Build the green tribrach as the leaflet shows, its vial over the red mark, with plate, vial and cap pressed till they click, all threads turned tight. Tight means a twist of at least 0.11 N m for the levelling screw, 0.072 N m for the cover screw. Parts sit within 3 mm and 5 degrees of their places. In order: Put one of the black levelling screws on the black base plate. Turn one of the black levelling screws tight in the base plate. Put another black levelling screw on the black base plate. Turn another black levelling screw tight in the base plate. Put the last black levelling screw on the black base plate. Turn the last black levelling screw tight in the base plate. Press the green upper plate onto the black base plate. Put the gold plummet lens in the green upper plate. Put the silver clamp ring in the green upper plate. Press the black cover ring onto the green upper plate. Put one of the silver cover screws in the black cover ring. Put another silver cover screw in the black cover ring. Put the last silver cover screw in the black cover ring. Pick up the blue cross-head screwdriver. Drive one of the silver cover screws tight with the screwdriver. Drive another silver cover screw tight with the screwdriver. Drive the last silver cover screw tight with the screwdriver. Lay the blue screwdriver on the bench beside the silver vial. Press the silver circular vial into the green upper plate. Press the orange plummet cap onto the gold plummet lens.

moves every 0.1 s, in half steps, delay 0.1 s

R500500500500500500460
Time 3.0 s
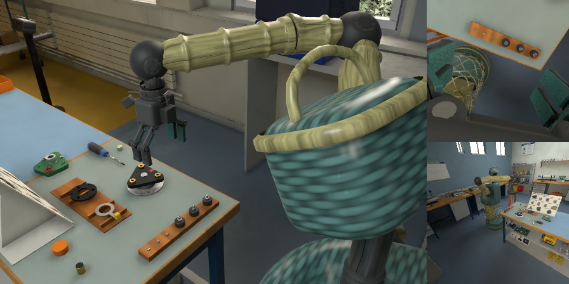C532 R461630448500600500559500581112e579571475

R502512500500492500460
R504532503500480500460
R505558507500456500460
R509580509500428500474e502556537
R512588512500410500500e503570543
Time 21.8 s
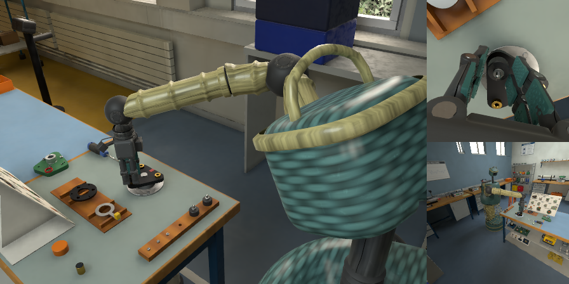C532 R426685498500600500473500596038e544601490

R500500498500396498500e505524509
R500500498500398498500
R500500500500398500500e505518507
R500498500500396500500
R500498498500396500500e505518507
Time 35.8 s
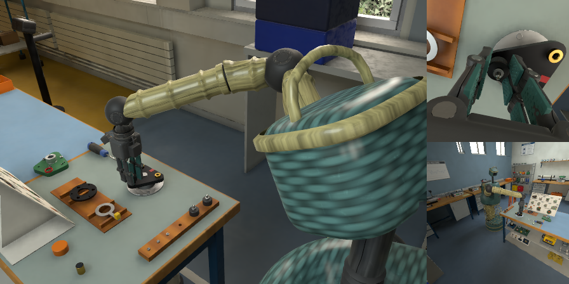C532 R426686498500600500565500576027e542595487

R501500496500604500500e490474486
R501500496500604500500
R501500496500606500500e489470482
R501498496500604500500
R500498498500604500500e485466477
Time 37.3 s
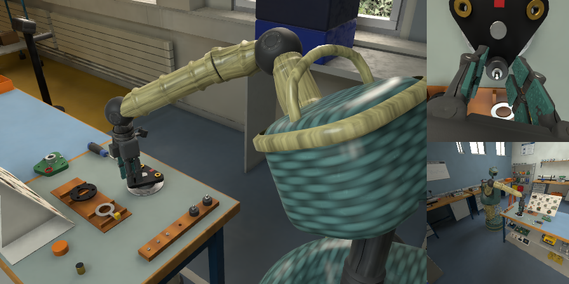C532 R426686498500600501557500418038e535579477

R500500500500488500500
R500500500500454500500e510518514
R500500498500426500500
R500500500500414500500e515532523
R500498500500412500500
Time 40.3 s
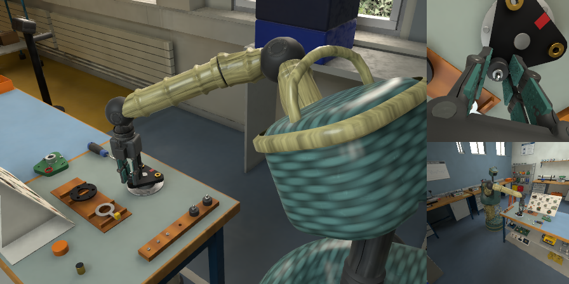C532 R426686498500600500590500457028e537584480

R501498496500592500500
R501498496500552500500
hold
R502498498500506500500
hold
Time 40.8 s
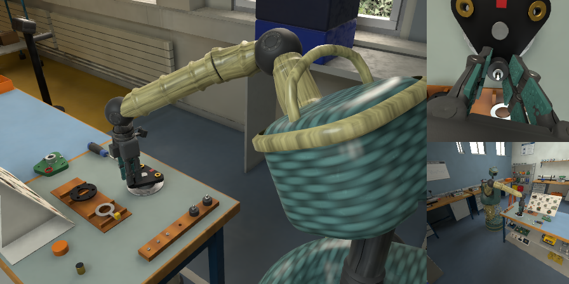C532 R426686498500600501558501418027e535579477

R501498496
R501498496500500500511
hold
hold
hold
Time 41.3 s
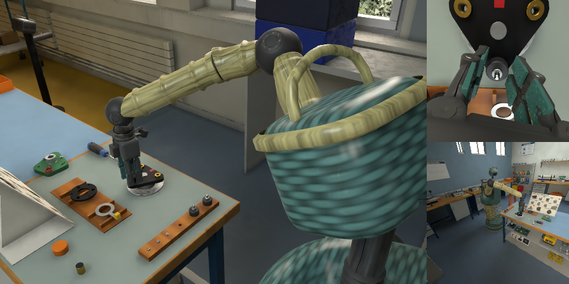C532 R426686498500600501557501418038e535579477

R500500500498488500500
R500500500500454500500e510522516
R500500500500426500500
R500500500500414498500e515532523
R500498500500412498500
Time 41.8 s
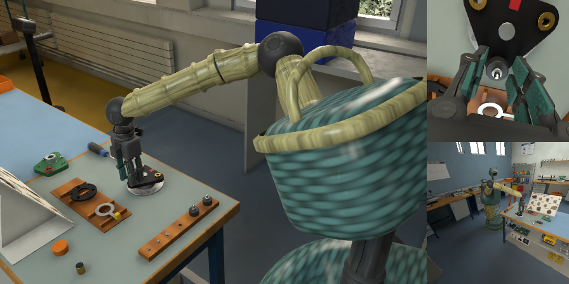C532 R426686498500600500584500446038e537585481

R500500498500414500500
R500500498500414500500e513528518
R500500500500412500500
R500502500500412500500e512528516
R498498500500412500500
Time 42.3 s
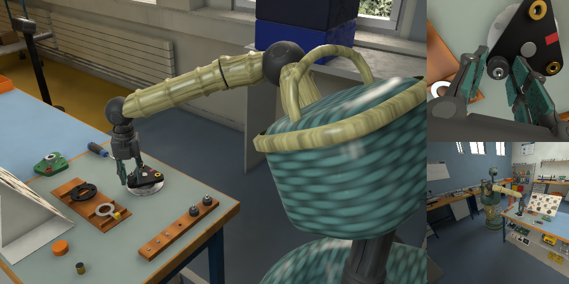C532 R426686498500600500598500519038e540590484

R500498498500416500500e506524513
R500498498500428500500
R500500500500444500500
R500500500500470498500e501510504
R498500498
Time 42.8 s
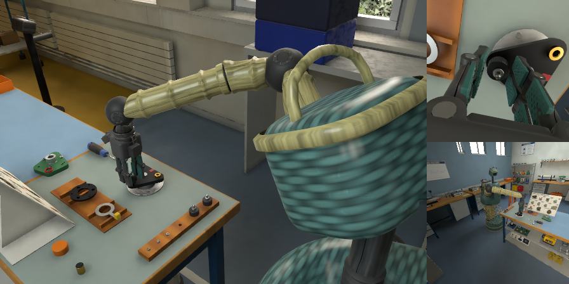C532 R426686498500600500561500579038e542596487

R498500498500500500500
R500498498500500502462
hold
hold
hold
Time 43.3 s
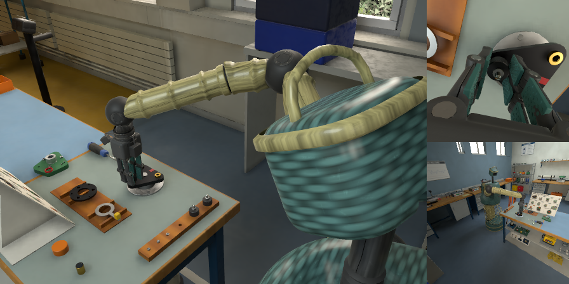C532 R426686498500600500558500582028e542597488

R498498498500514500500
R498500498500552500500
R500500498500586500500e492478489
R501500496500602500500
R500500498500604500500e488474484
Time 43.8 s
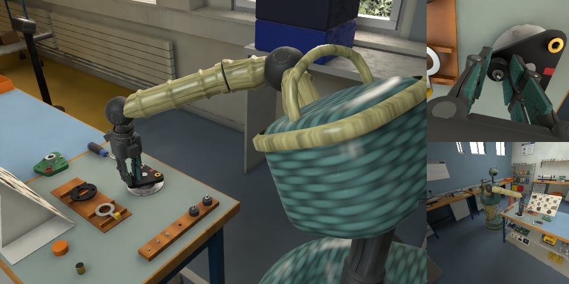C532 R426686498500600500582500558028e541594486

R501498496500604500500
R500498498500606500500e487470482
R501498496498604500500
R500498498498604500500e483468479
R501498496500604500500e483468477
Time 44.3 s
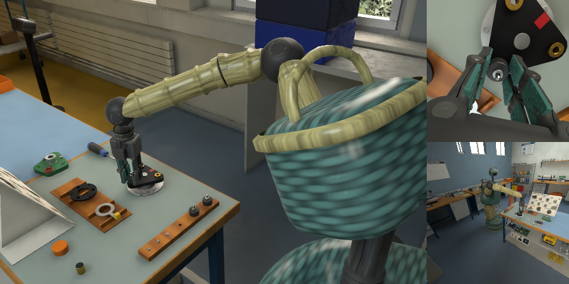C532 R426686498500600500594500466028e538586482

R501498496500590500500
R501498496500552500500
hold
hold
R501498496500502498511
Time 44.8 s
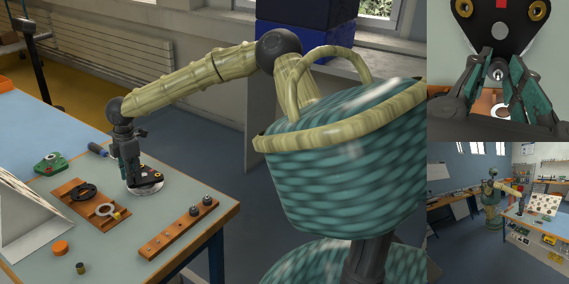C532 R426686498500600500557500418027e535580477

hold
hold
hold
hold
R500500500500474500500e510514512
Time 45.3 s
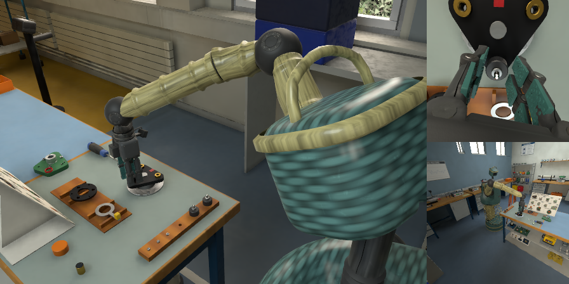C532 R426686498500600500557500418038e535579477

R500500500500436500500
R502502500500416500500e517530523
R500500500500412500500
R500498500500412500500e513530520
R498498498500414500500
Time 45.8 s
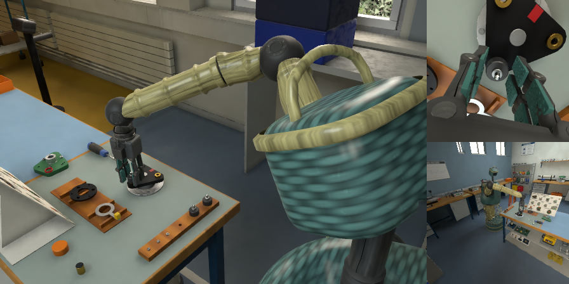C532 R426686498500600500597500478038e539587482

R500500498500414500500e511528518
R500500500500412500500
R500500500500412498500e510530516
R498500498500414498500
R500500500500422500500
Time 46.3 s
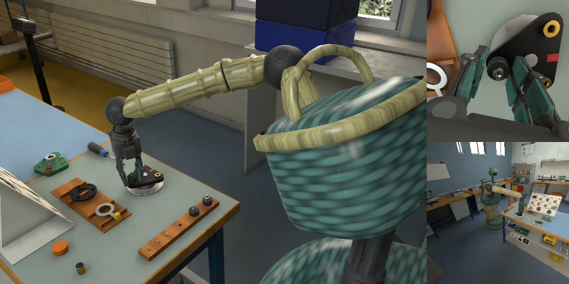C532 R426686498501600500582499558038e541594487

R500498500500434500500e509518509
R500500498500456500500
hold
R500498498500498500500
R500498498500500500462
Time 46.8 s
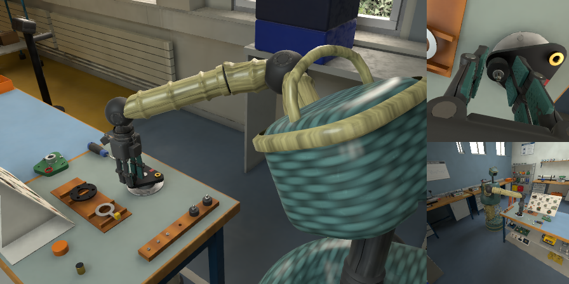C532 R426686498500600500558500581038e542597488

hold
hold
hold
R498500500500502500500
R498500500500530500500
R498500498500572500500e495482491
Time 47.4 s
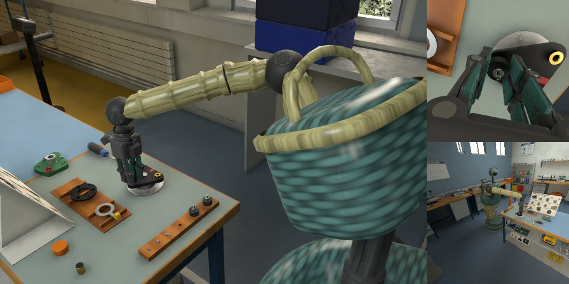C532 R426686498500600500558500581027e542597488

R500500498500596500500
R501500496500604500500e490472484
R501500496500602500500
R500500498500604500500e489470482
R501498496500604500500e487470482
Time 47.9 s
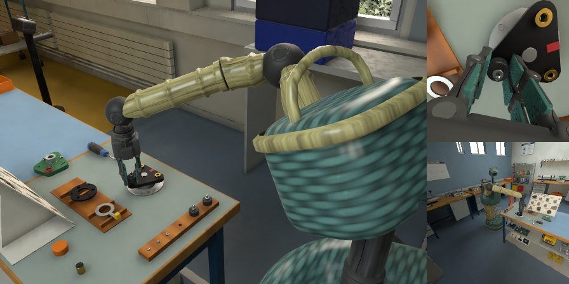C532 R426686498500600500600500504028e539589483

R501498496500606500500e485468479
R501498496500604500500
R501498496500602500500e481466477
R501498496500572498500
R501498496500534500500
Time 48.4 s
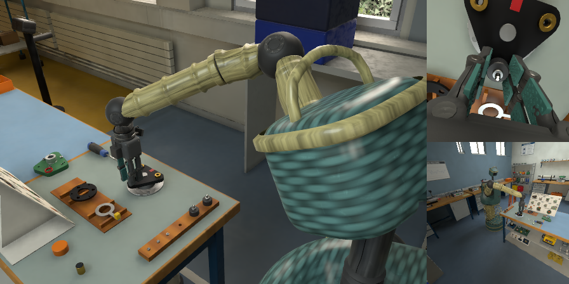C532 R426686498500600500564500423028e535581478

hold
hold
R501498496500502498511
hold
hold
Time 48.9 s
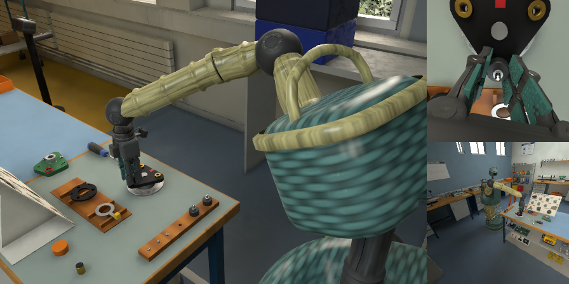C532 R426686498500600501557500418032e535580477

hold
R500500500500498500500
R500500500500472500500e508516511
R500500500500436500500
R500500500498418500500e517530521
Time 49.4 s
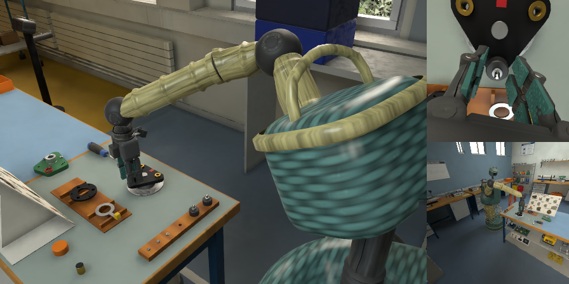C532 R426686498500600501564500423038e536581478

R500500500500414500500
R500500500500412500500e513530520
R500498498500412500500
R500500498500414500500e512526516
R500500498500414500500
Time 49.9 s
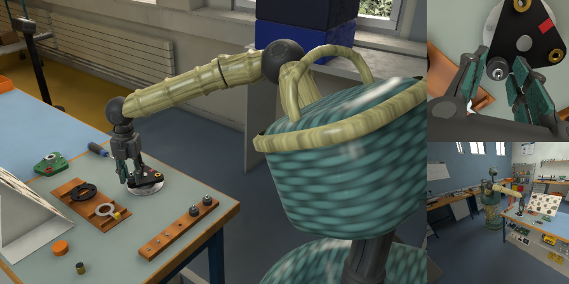C532 R426686498500600500600500503038e540590484

R500500500500412498500e510528516
R498498500500412498500
R500500500500422500500
R500500498500434500500e509520509
R500500498500458500500
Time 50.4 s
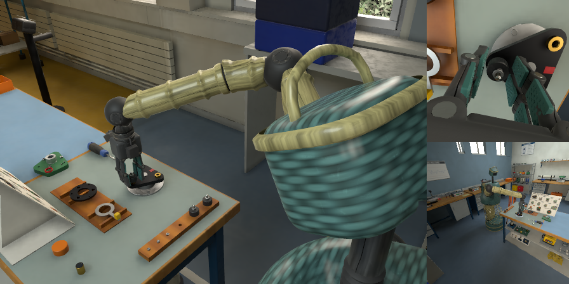C532 R426686498500600500573500569038e542595487

R498500500500484500500
hold
R500498498500500500462
hold
hold
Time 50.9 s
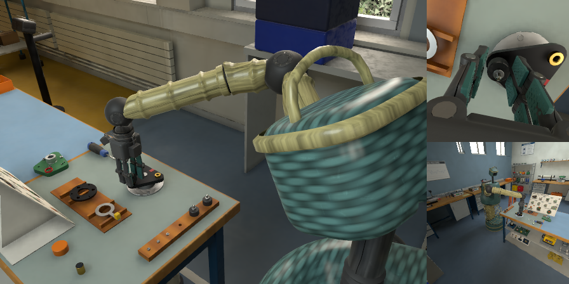C532 R426686498500600500558500582035e542597488

hold
R500500498500502500500
R500500498500530500500
R500500498500572500500e493482491
R500500498500598500500
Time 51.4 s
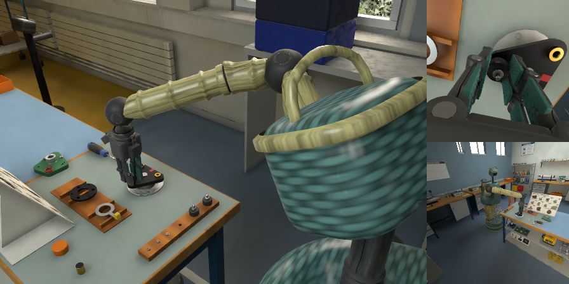C532 R426686498500600500576500565028e542595487

R501500496500604500500e490474486
R501500496500604500500
R500500498500604500500e487470482
R501498496500604500500
R500498498500606500500e487468480
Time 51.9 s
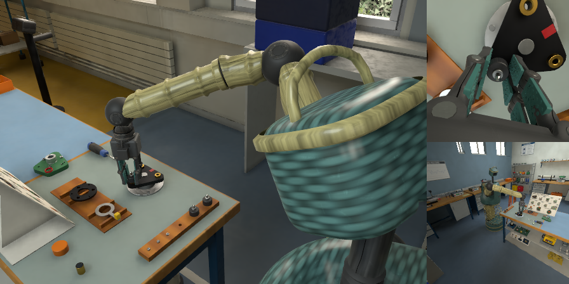C532 R426686498500600500599500485028e539589484

R501498496500604500500
R501498496500604500500e483468477
R501498496500574500500
R501498496500534500500
hold
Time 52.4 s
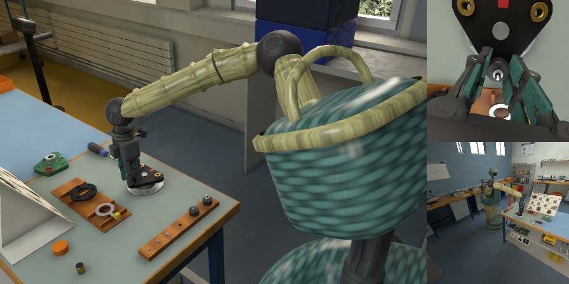C532 R425686498500600501559501419027e536581478

hold
R501498496500502500511
hold
hold
R500500500
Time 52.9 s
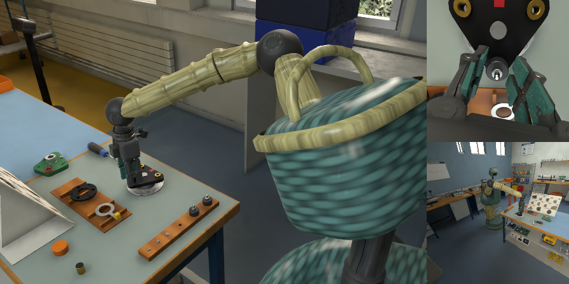C532 R426686498500600501556501417038e535581478

R500500500498488498500
R500500500500454498500
R500500500500426500500e515528521
R500498498500414500500
R500500500500412500500e515530521
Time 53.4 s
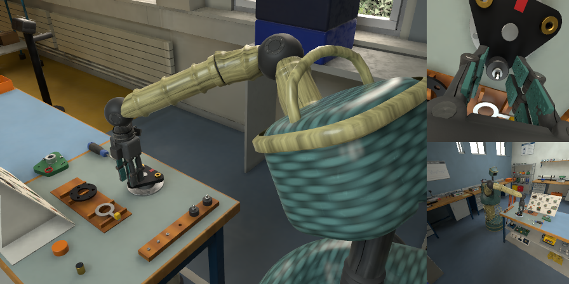C532 R426686498500600500584500446038e537584480

R498500498500412500500
R500500500500412500500e513530518
R500500500500414500500
R502500500500414500500e510526516
R498498498500412500500
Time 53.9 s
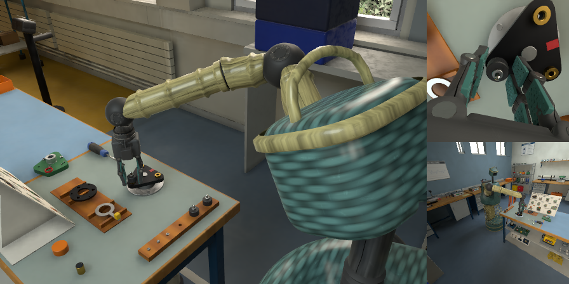C532 R426686498500600500596500527038e540591485

R500500498500416498500e506524513
R500500498500428498500
R500500500500444500500
R500498500500470500500
hold
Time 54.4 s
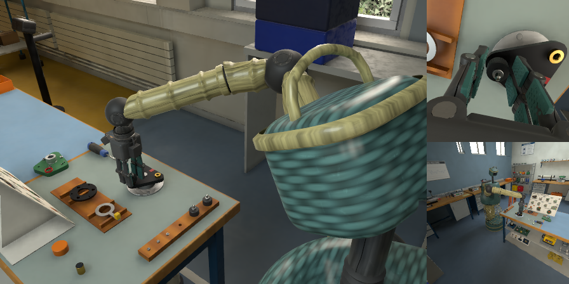C532 R426686498500600500559500581038e542596488

hold
R498500498500500500462
hold
hold
hold
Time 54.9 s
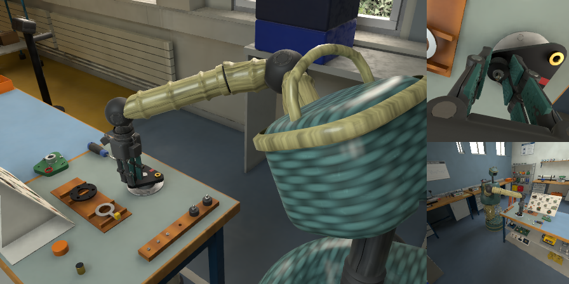C532 R426686498500600500558500582027e542597488

R500498498500514500500e502502500
R500498498500552500500
R500498498500586500500e495482491
R501498496500602500500
R500498498500604500500e490472484
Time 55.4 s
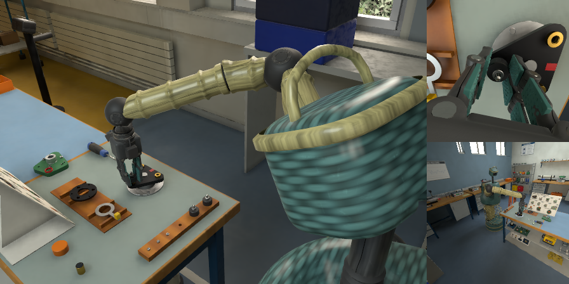C532 R426686498500600500587500549028e541595487

R501498496500604500500
R500498498500606500500e489470482
R501498496500604500500
R500498498500604500500e485468479
R501498496500604500500
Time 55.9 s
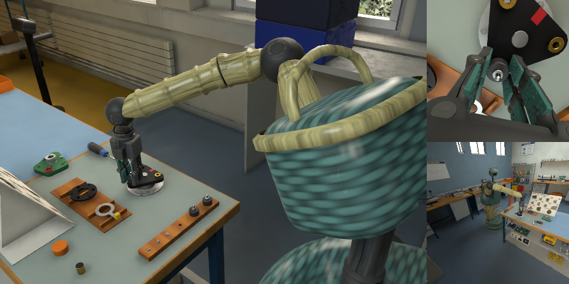C532 R426686498500600500591500458028e538587482

R501498496500592500500e485470477
R501498496500554500500
hold
hold
R501498496500502500511
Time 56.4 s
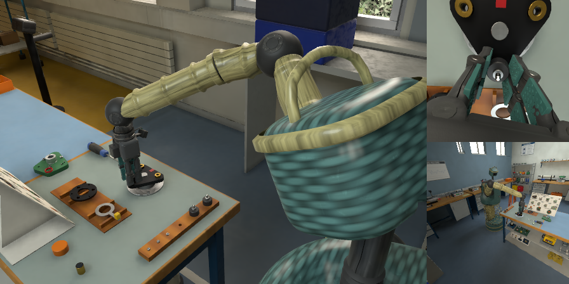C532 R426686498500600500557500418027e536581478

hold
hold
R500500500
hold
R500500500500474498500
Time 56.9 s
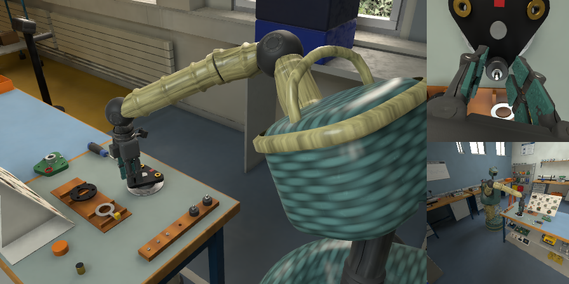C532 R426686498500600500557500418038e536581478

R500498498500436498500e511522518
R500498498500416500500
R502502502500414500500e517530521
R500502500500414500500
R500498498500412500500e511528518
